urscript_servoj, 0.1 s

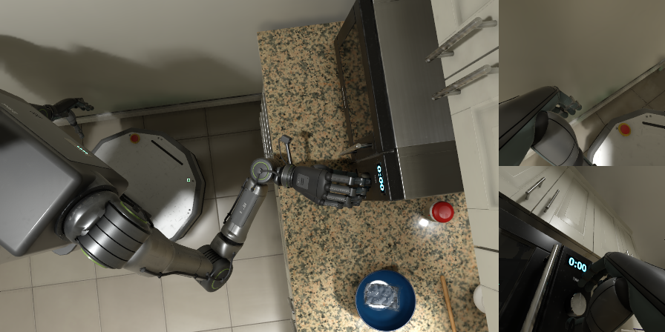R joints -6 28 115 -83 -72 100, 494 -627 1071, 57 -80 -17, -17 -31 94, 58, tips 18 18 148, 25 93 149, 5 94 149, -15 94 145, -33 97 130. L joints -37 6 85 27 -32 17, 125 293 489, -13 -47 -87, -76 -51 39, 114, tips 18 13 147, 25 -124 148, 5 -125 149, -15 -125 145, -33 -123 122. Torso joints 792. Camera 286 -435 2098, 6 5 -100, 61 -79 0
servoj([-0.1056, 0.4832, 2.0096, -1.4509, -1.2493, 1.7528]) # right
rq_move(126) # right
set_thumb([0.018, 0.018, 0.148]) # right
set_index([0.025, 0.093, 0.149]) # right
set_middle([0.005, 0.094, 0.149]) # right
set_ring([-0.015, 0.094, 0.145]) # right
set_little([-0.033, 0.097, 0.130]) # right
servoj([-0.6406, 0.1040, 1.4843, 0.4751, -0.5585, 0.2959]) # left
rq_move(0) # left
set_thumb([0.018, 0.013, 0.147]) # left
set_index([0.025, -0.124, 0.148]) # left
set_middle([0.005, -0.125, 0.149]) # left
set_ring([-0.015, -0.125, 0.145]) # left
set_little([-0.033, -0.123, 0.122]) # left
set_torso([0.792])

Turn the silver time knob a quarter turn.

servoj([-0.0940, 0.4942, 1.9942, -1.4388, -1.2548, 1.7547]) # right
rq_move(125) # right
set_ring([-0.015, 0.095, 0.144]) # right
